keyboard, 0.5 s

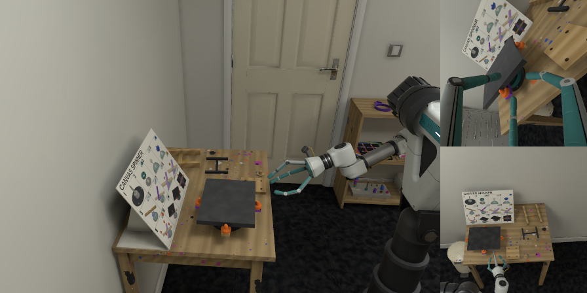R 206 777 1059, -92 39 -12, 38 92 6, 59, tips 0 -36 199, 31 18 199, -31 18 199. Base. Camera 900, 0 50 87, 100 0 0

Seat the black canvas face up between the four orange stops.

> d6 r20 w45 q8 l5 x1
